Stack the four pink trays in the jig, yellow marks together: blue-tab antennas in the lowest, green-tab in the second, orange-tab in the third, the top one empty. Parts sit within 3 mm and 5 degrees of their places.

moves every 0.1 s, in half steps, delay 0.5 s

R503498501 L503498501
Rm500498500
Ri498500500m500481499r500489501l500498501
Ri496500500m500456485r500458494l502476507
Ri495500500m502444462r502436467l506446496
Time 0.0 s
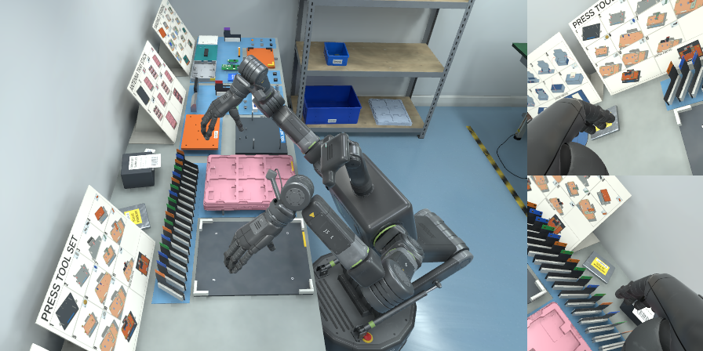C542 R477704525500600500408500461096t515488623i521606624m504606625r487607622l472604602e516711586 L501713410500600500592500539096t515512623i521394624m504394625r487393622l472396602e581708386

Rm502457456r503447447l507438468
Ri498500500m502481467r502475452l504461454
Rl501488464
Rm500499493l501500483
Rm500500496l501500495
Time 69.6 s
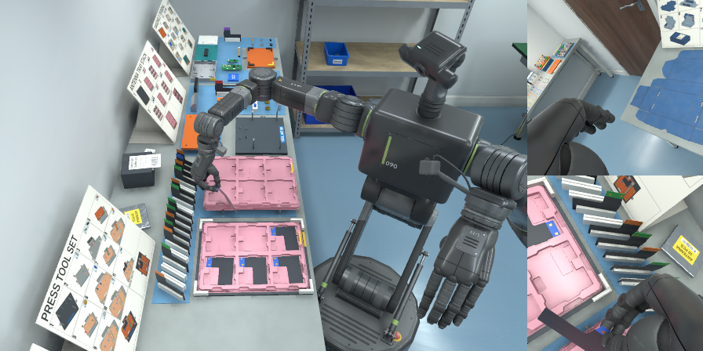C542 R474740496549586512423549459000t515542624i524553625m507552625r490543556l478542551e507685569 L580653349500600500554500584096t515512623i521394624m504394625r487393622l472396602e648657390

R519548484502506496500
R511536496
R506520499
R504506500498500501500
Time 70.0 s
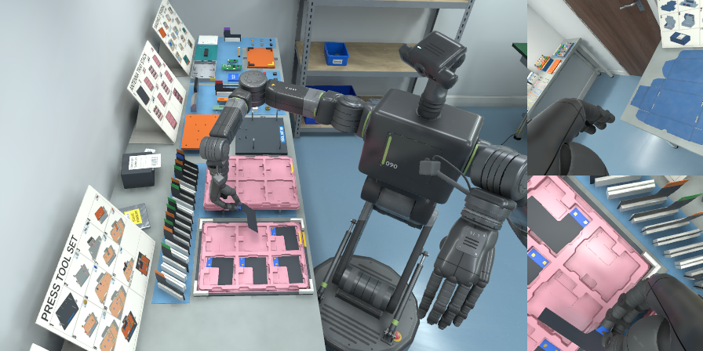C542 R491745481571570505431571490000t515542624i524553625m507552625r490543556l478542551e500682556 L580653349500600500554500584096t515512623i521394624m504394625r487393622l472396602e648657390

hold
hold
hold
hold
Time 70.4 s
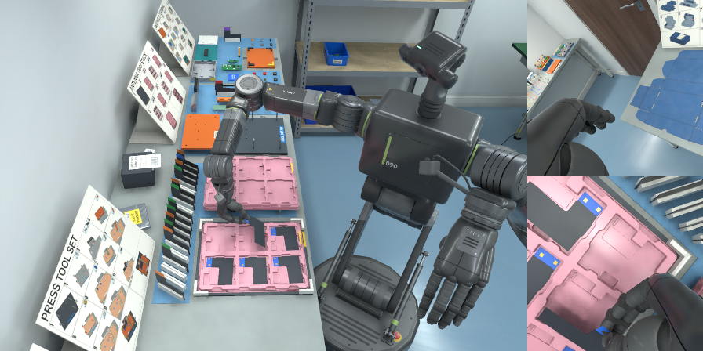C542 R496755477576566502435576497000t515542624i524553625m507552625r490543556l478542551e498681550 L579653349500600500554500584096t515512623i521394624m504394625r487393622l472396602e648657390

hold
R501498502
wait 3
R501500502496498498500
R499504503492496495500
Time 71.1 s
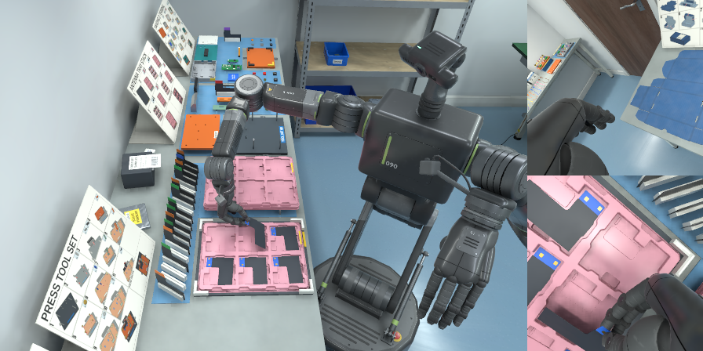C542 R496756476575566502434575497000t515542624i524553625m507552625r490543556l478542551e498682550 L580653349500600500554500584096t515512623i521394624m504394625r487393622l472396602e648657390

R499510503
R503512501
R504510500
R503508501
hold
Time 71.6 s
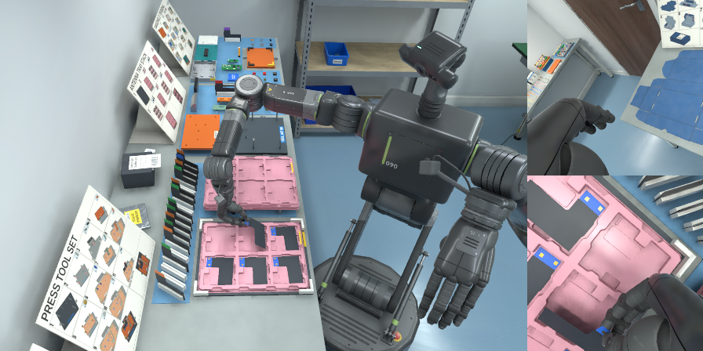C542 R496756477576565501435576495000t515542624i524553625m507552625r490543556l478542551e498682550 L580653349500600500554500584096t515512623i521394624m504394625r487393622l472396602e648657390

hold
Rt500512496i499495498
R503498501
R503498501500498500500t500509497i499496499m499495498
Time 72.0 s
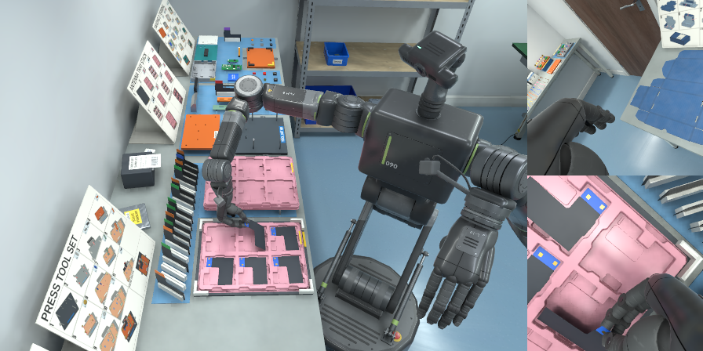C542 R496759477577564501436577493000t515542624i524553625m507552625r490543556l478542551e498683550 L579653349500600500554500584096t515512623i521394624m504394625r487393622l472396602e648657390

R500500500501498497500t500503499i500499500m500498499
R500500500500500496500t500499500i500501500m500501500
R498502501500500493500i500501500m500501500
R498504501500498496500t500499500i500502500m500502500
R497510499499486505500t500498500i500503500m500503500
